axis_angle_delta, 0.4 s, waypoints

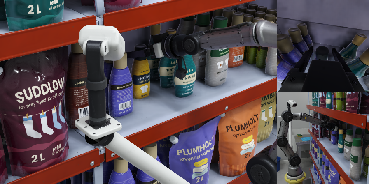R 471 68 141, 92 13 -36, 14 -99 0, 67. Camera -562 843 646, 71 -54 -44, -60 -80 0

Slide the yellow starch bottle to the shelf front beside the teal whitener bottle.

gripper: 2.1
